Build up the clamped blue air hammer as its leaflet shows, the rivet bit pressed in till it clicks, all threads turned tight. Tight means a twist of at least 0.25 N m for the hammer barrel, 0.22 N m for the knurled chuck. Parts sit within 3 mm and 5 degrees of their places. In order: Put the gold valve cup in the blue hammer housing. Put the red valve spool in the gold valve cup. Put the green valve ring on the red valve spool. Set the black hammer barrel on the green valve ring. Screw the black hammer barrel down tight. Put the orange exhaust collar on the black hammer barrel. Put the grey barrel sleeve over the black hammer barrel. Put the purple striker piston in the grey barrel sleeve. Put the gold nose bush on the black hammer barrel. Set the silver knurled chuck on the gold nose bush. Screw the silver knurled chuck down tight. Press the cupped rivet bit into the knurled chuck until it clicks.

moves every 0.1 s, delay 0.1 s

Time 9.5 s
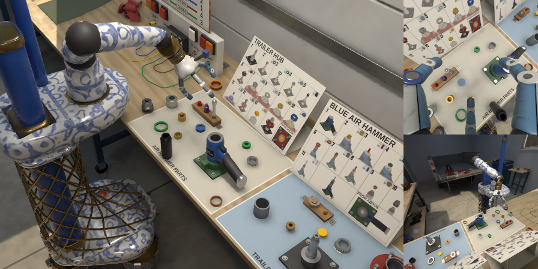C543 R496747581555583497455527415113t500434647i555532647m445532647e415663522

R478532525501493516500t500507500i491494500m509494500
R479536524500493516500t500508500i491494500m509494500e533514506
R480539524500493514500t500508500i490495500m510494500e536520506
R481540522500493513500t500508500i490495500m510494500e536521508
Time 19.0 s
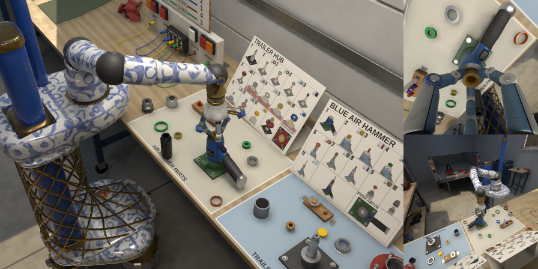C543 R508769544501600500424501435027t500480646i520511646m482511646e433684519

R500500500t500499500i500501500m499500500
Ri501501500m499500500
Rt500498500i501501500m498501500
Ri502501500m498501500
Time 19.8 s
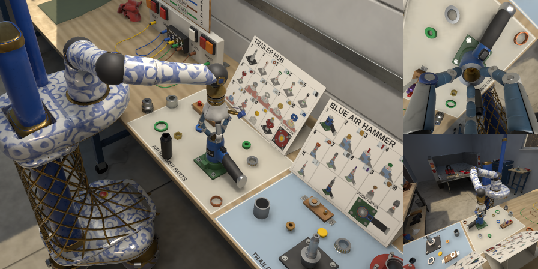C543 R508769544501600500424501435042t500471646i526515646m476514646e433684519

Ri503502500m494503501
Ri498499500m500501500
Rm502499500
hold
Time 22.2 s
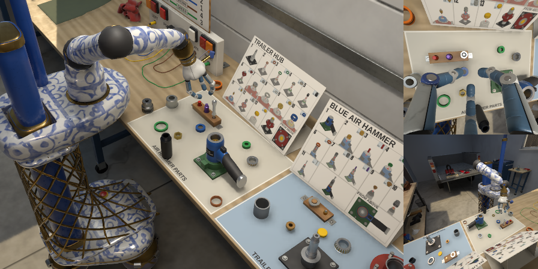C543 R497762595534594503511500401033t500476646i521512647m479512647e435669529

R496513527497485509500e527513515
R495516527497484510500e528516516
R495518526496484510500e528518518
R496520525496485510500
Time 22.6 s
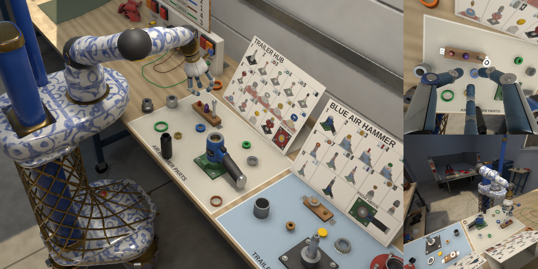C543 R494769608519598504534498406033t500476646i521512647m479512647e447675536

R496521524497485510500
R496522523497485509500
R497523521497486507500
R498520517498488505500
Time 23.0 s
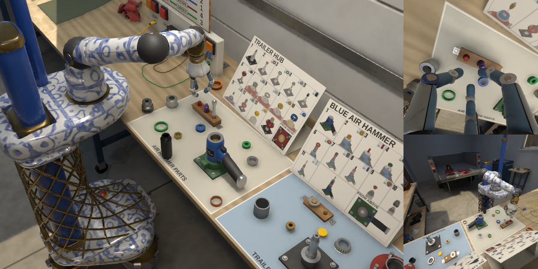C543 R492778618504600502555499417033t500476646i521512647m479512647e459684546

R498515512499491503500
R498508506500495501500
hold
hold
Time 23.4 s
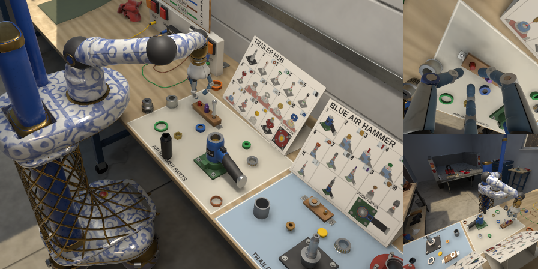C543 R491784622500600500564500423033t500476646i521512647m479512647e464689552

hold
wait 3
R501512501e504510502
R502524501e507518504
R502528500
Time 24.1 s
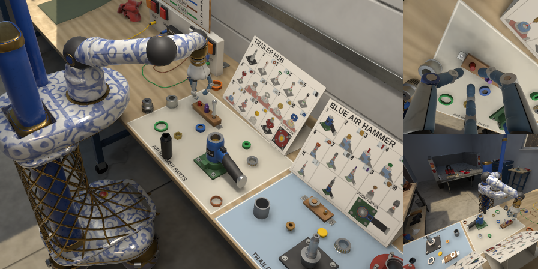C543 R491786622500600500564500424033t500476646i521512647m479512647e465691552

R500524499
R499514500
hold
hold
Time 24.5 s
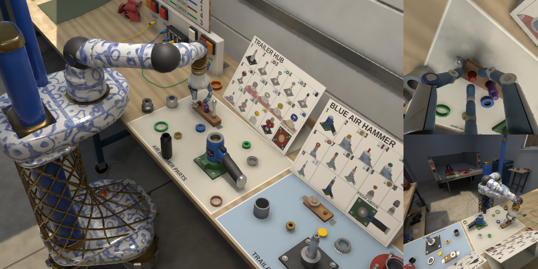C543 R491796622500600500564501424033t500476646i521512647m479512647e467697553

hold
hold
Rt500504500i495497500m504498500
hold
Rt500504500m504497500
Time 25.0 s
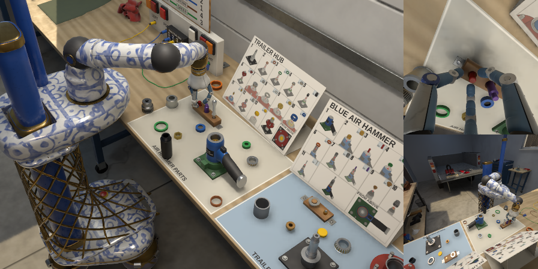C543 R491796622500600500564500424029t500477646i519511647m480511647e467697553

Rt500504500i495497500m504497500
Rt500504500i495497500m504497500
Rt500504500i495497500m505498500
Rt500504501i495497500m505498500
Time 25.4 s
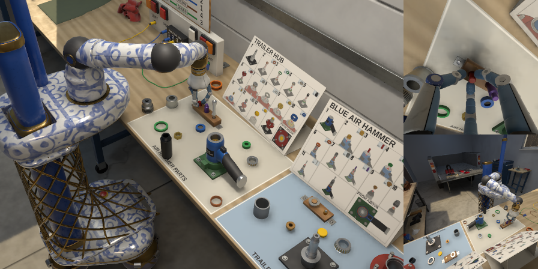C543 R491796622500600500564500424018t500482646i514508647m485508647e467697553

Rt500504501i495497500m505498500
Rt500505500i499500499m500500499
Rt500506500
Rt500506499m500500499
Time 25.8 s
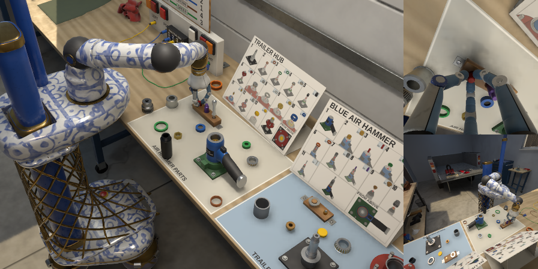C543 R492796622500600500564500424012t500487647i512506648m487507647e467697553

Rt500501499i496498498m503499499
Rt500503497i491494496m508495496
Rt500505496i487492493m513493494
Rt500508496i487493493m513493493
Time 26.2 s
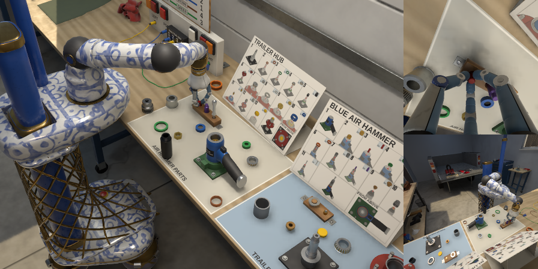C543 R491796622500600500564500424011t500489646i512507647m487507647e467697553

Rm512495494
Rt500506497i489496495m510496495
Rt500505498i490497496m509497496
hold
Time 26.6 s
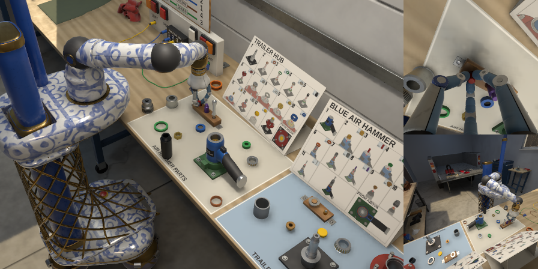C543 R491796622500600500564500424009t500490646i511506647m488506646e467697553

R500494500
R500483499i490496495
R501472497499502500500
R501465493500504500500e490481491
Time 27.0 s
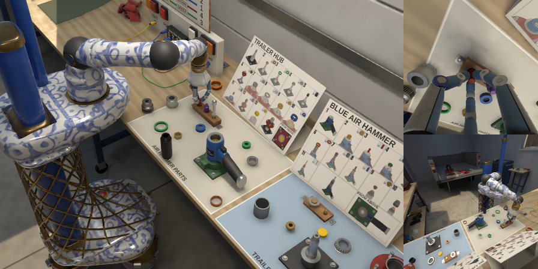C543 R492792622500600500564500424009t500490646i512506647m487507646e466694553

R503461487500507500500i489495494m510496495e486480485
R504457480500510501500t500506497i488495494m512495495
R504454477500511501500t500507496i487494493m513495494
R505454475500512500500i487495493
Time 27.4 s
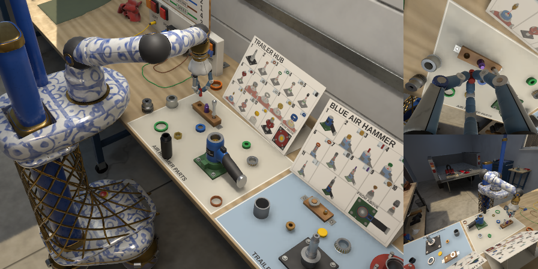C543 R493773616500600500554500416009t500490646i511506647m488507647e460685547

R506456473500513500500
R506458470499513501500e477481485
R507464465499514501500e478486484
R509474459500517501500
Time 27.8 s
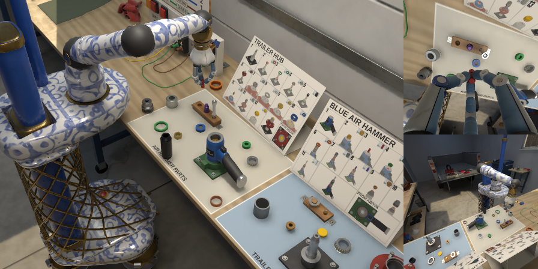C543 R495756605501600500540500408009t500490646i511506647m488507647e449674540

R509487454500518500500
R510499451500517500500
R510506451500517500500t500506497i488496494m511496494
R510510451499518500500t500504499i490497496m509497496
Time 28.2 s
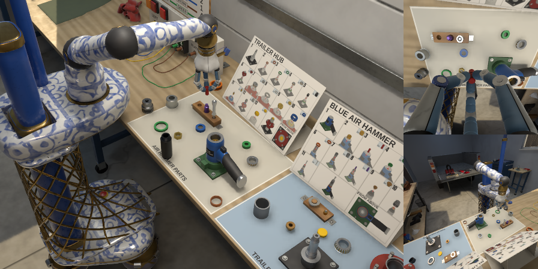C543 R500750583501600501511501401009t500490646i511506647m488507647e440671531

R509511450499518500500t500504498
R509512450499517500500i489497495m511496495e490510486
R509512452499516500500m510497495
R509512454500515500500i488496494m511496494
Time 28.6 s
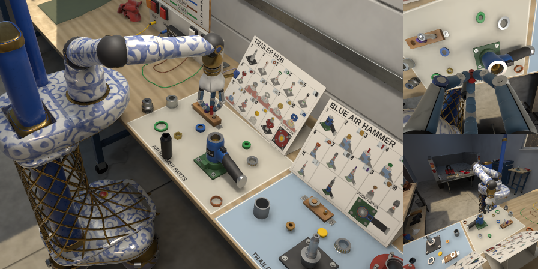C543 R505755561500600500485500401009t500490646i511506647m487507647e434674525

R508511461500512500500t500506497i487496494m512495494
R506509470499509499500t500507497i486495493m513495493
R504505482499506499500
R501501492t500505497i488496494m511496494
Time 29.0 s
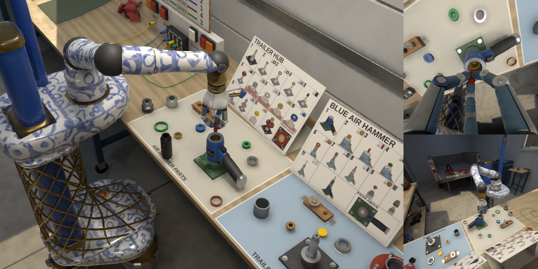C543 R508759546500600500468500405009t500490646i511506647m488507646e432678521

Rt500503498i490497495m510497495
R500500501
R500500501
hold
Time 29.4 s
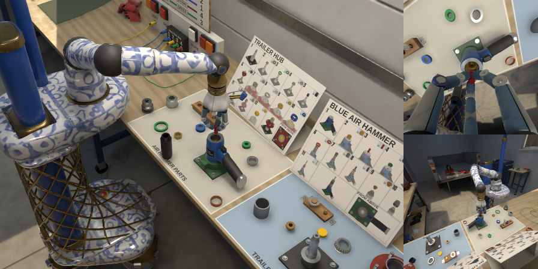C543 R508759545501600500467500406009t500490646i511506647m487507646e432678521

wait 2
R500501500500500501500
R500503500499500502500
R501505500499500503500
R501506500499500503500
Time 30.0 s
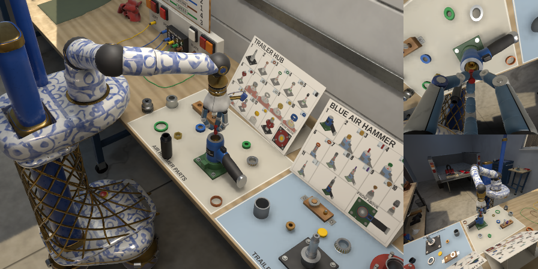C543 R508760545499600499467499406009t500489646i511506647m487507646e433678521

R500506500499500503500
R500505500499500503500
R501505500500500503500
R500506500
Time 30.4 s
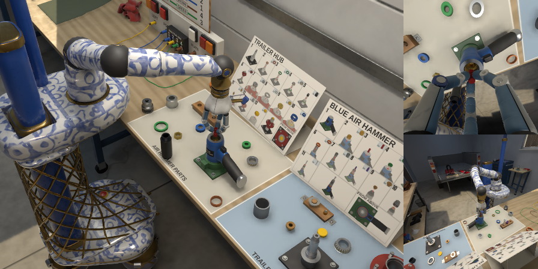C543 R508762544494600498467496406009t500489646i511506647m487507646e436680522

R500506500
R500505500
R500505500
R500505500
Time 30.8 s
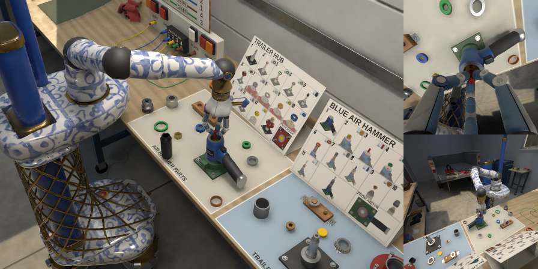C543 R508765544493600498467496406009t500489646i511506647m487507646e437682523

R500505501
R500505501
R500506500
R500506500
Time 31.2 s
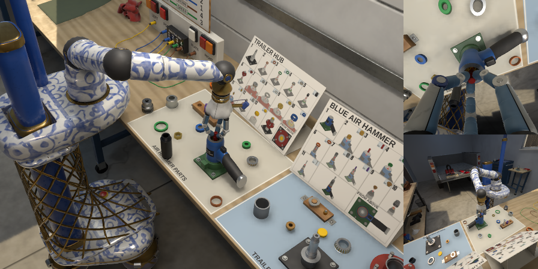C543 R508768545493600498467496406009t500489646i511506647m487507646e438683522

R500505500
R500505500
R500505500t500503499i489497495m511497495
R500505500
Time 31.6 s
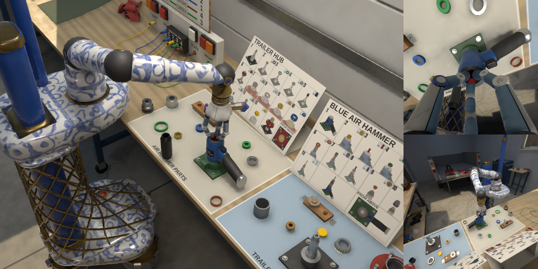C543 R508770544493600498467496406009t500490646i511506647m487507646e438684522

R500500500t500504499i488496494m513496494
hold
Rt500504498
hold
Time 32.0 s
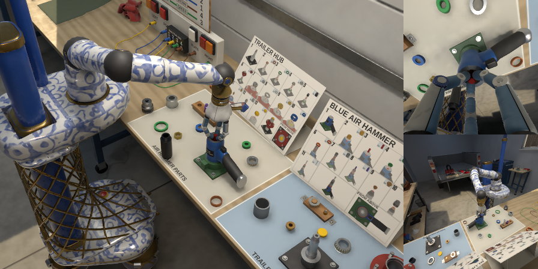C543 R508770544493600498467496406009t500490646i511506647m487507646e438684522

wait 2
Ri490497495m511497495
R501499500t500501499i496499498m504499498
Rt500499500i501500500m499500500
Rt500499500i501501500m499501500
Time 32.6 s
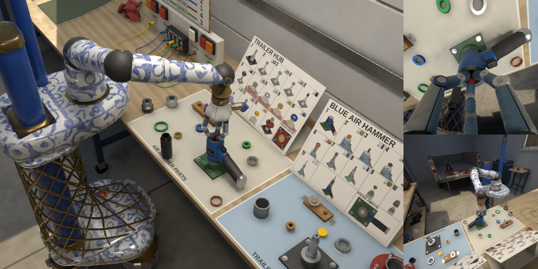C543 R508770544493600498467496406009t500490646i511507647m487507647e438684522

Rt500498500i502501500m499501500
R500500500t500497500i503501500m499501500
Rt500496500i504502500m498502499
Rt500495501i505502501m498502500
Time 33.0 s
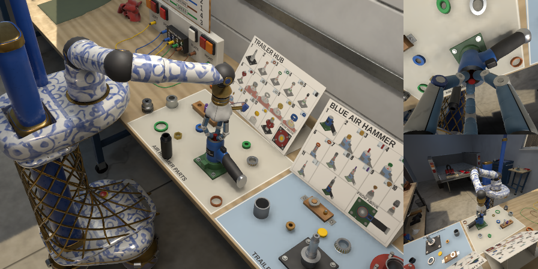C543 R508770544493600498467496406012t500489645i511507646m485508647e438684522

Rm498502500
Rt500495501i505502501m500500501
hold
hold
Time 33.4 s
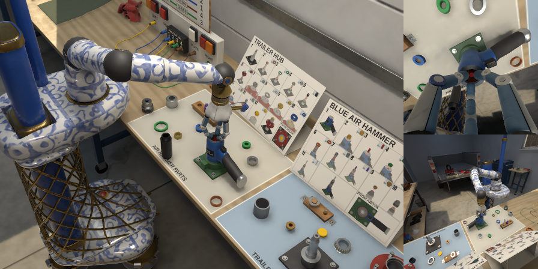C543 R508770544493600498467496406016t500487645i513508646m484510646e438684522

R501500501t500496502i504502502
R501497501i504502502
R501495500i504502502m500500499
R500496500t500497502i502501501m501499499
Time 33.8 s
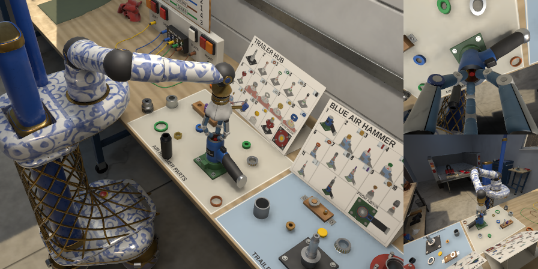C543 R508769544493600498467496406020t500484646i517510647m484509647e438683522

Rt500500501i499499500
Rt500501500i498499499
Rt500501499i498498499
R501499500
R503491502499500499500
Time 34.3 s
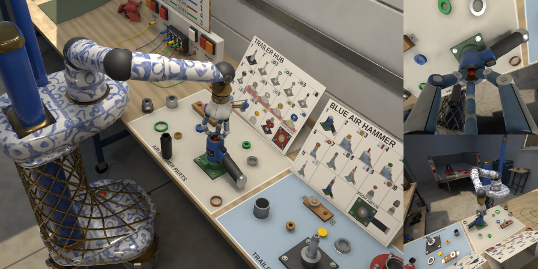C543 R508768544493600498467496406020t500483647i516510647m485509646e438683522

R506482505499499497500t500499500i499500500
R515479513499498493500
R526480521498496489500t500497500i502501500m498501500
R533489526497496487500t500492500i507504500m493504500
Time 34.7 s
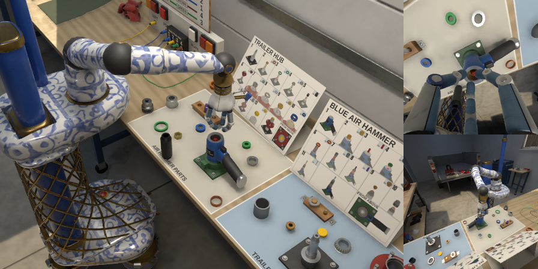C543 R512762547499600497468497405019t500483646i515509647m485509646e438679524

R535499528498496486500t500487500i512507500m488507500
R532516525499497489500t500486500i513507500m487508500
R526532521501498494500e523523508
R522542516502500501500t500495500i505503500e528534510
